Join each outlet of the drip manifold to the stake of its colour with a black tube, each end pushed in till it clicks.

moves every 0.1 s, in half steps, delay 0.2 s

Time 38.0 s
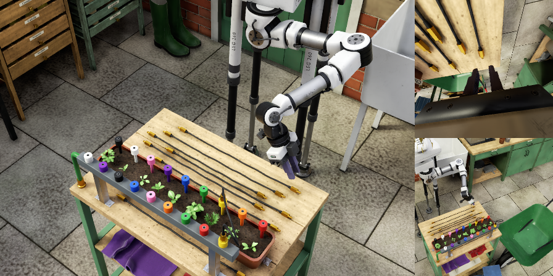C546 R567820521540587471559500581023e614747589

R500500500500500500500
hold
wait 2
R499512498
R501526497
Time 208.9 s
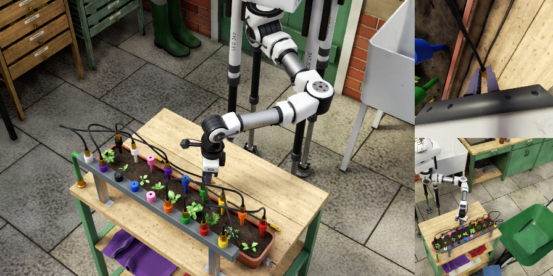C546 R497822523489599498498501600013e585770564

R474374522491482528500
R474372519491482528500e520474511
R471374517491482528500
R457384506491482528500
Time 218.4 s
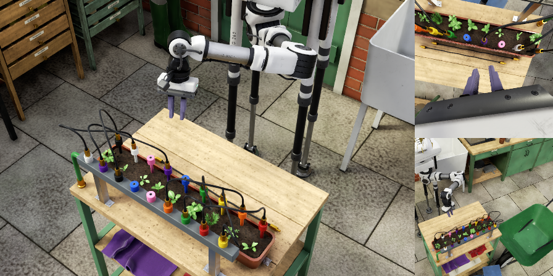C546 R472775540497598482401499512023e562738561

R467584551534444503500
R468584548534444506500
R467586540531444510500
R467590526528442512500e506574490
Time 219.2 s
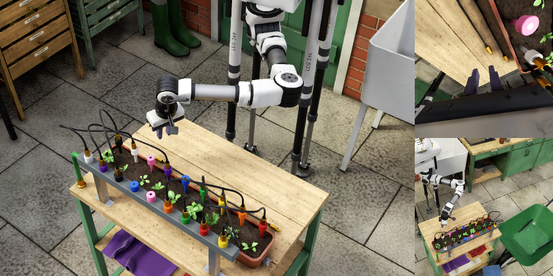C546 R459811554484597519423500436023e558762556

R484544496508472509500
R494520497502486503500
hold
R499500498500500500500
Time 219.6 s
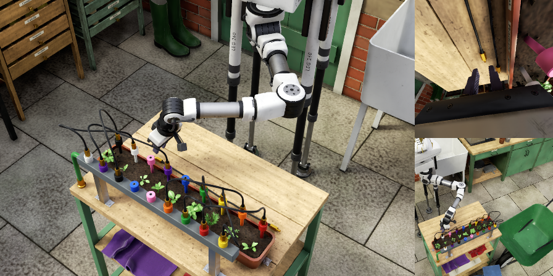C546 R455822553473594521440500420023e560770556

R500500500
R500500500
hold
hold
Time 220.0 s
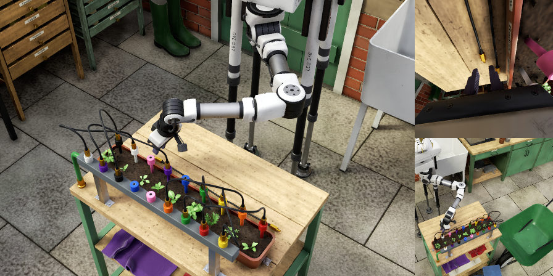C546 R455822553473594521440500420023e560770556

R500512500
R499526498500498500500
R501544497
R501554497498498501500
R502554499498498501500
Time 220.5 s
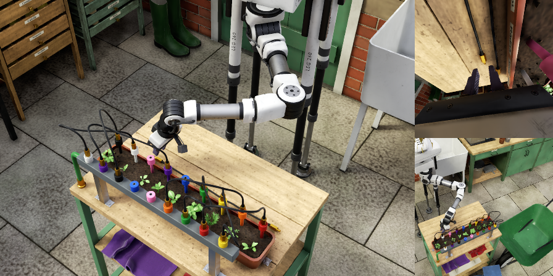C546 R455825552473594521440500420023e560772556

R500544500
R500528500
R500518500
hold
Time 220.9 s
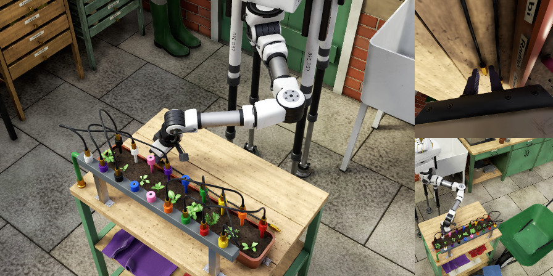C546 R455835552472594520441500419023e561776557

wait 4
R500504500500500500477
hold
hold
hold
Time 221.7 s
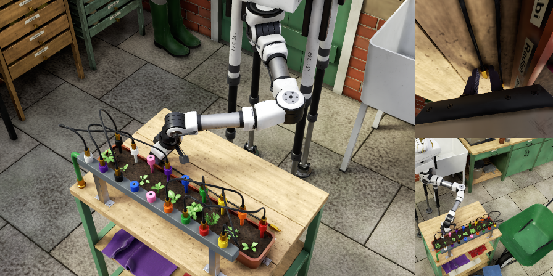C546 R455836552472594520441500419022e561777557

hold
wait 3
R499492498
R498478501
R497458511497502499500e496480498
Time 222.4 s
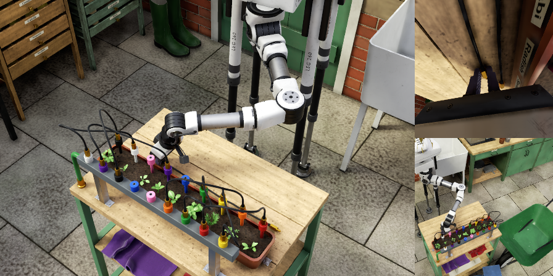C546 R456836552472594520441500419014e561776557

R496446525491506496500e491468496
R491444553479512491500
R486448580468518488500
R482450598463522487500
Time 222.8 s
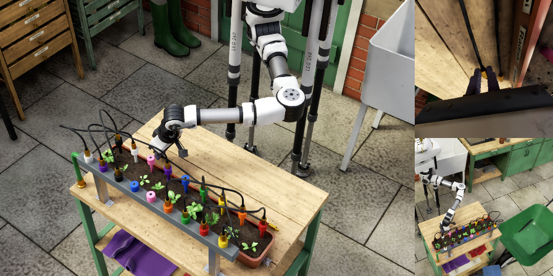C546 R455828555474595516439497421014e559770556

R483450600460524486500
R489450585459526484500
R498450557458526483500
R520450498456526484500
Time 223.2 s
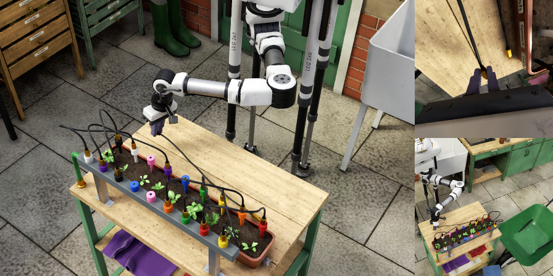C546 R451817574484598493427483434014e547752556

R540450440453528483500
R553450400451530482500e545452514
R556450389451530482500e553480509
R556450385451528482500e566492506
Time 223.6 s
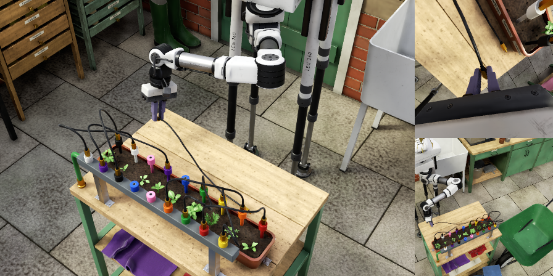C546 R456807571491593465414475456014e547739560

R555450383451528482500e569494509
R552456382451528482500e571490512
R548462383451528482500e572510509
R544468380452528484500e572510514
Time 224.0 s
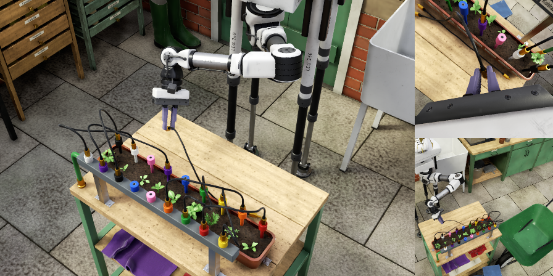C546 R467796548492577437404476484014e561737561

R540474380452528484500e571498519
R534480383452528484500e559490522
R523488392454528485500e544498516
R507504415464522489500e521510504
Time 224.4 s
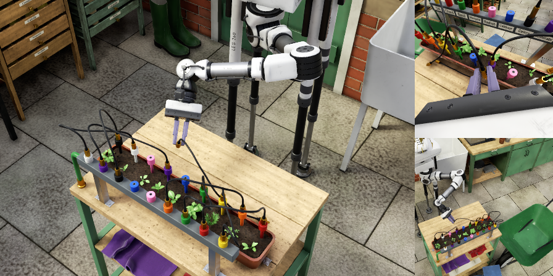C546 R476790523485554417401487510014e574737565

R492516442473516493500
R489516472485510495500
R494508490495504499500
hold
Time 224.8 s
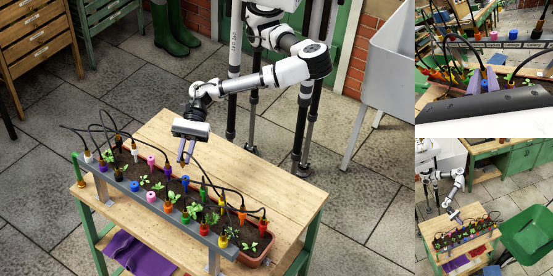C546 R478791508476534409403500525014e576740564

hold
hold
hold
hold
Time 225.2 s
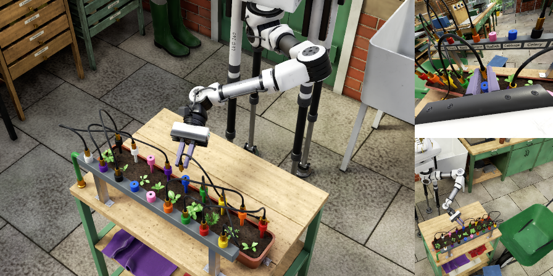C546 R477792507476534409403500526014e576740564

R510516506
R519530510
R518532503501500502500
R508522493
R498516489
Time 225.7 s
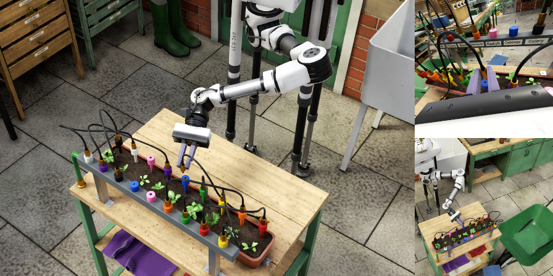C546 R479795508476534409403500526014e579743564

R498514492e494502497
R499510494e492500498
R500508493
R498516497502500499500
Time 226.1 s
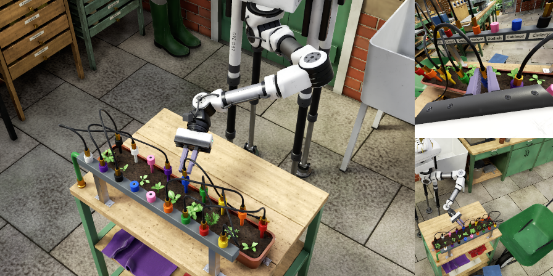C546 R480799507475534409403499526014e578744564

R499522498503500498500
R499520498
R499516498
R499514498504500500500
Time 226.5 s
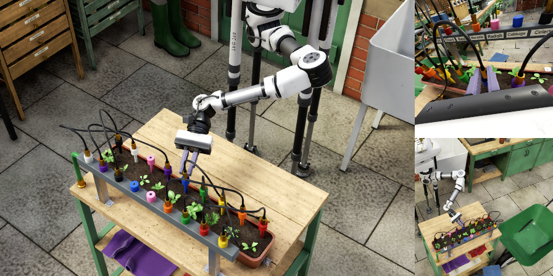C546 R480800507476534409403500526014e577745563

hold
R499514498
R499518498
R499526498506500499500
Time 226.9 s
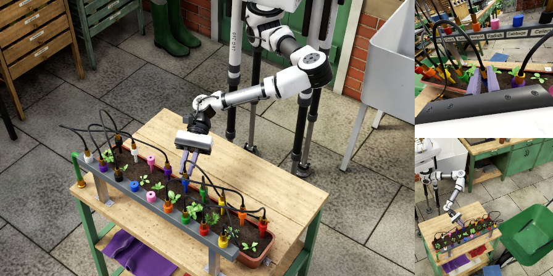C546 R480800507476534409403499526014e578746563

R499530498508500498500
R499528498
R499524498
R499526498
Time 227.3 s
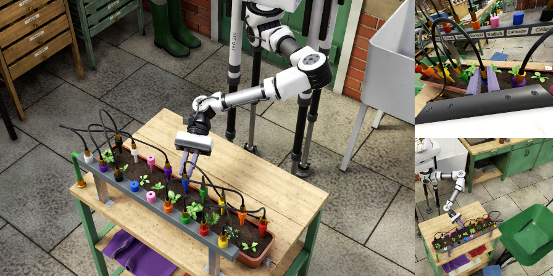C546 R480801507476535409403500525014e577747563

hold
R499528498
hold
R501530497
hold
R501532497511500498500
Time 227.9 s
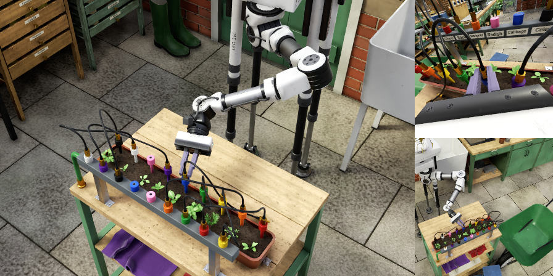C546 R480801507476534409403500526014e577747563

hold
R499534498
hold
hold
hold
R501536497
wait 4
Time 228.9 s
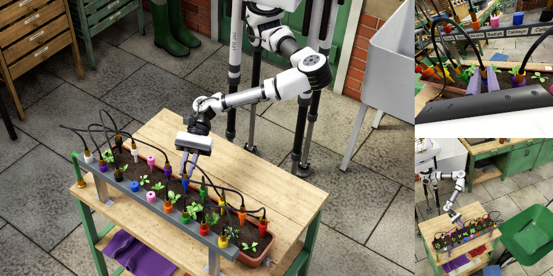C546 R480802507476534409403499526014e578748563

R499530498510500497500
R499522498506500499500
R500514500503500498500e500494500
R500506500502500499500e498492501
R500502500
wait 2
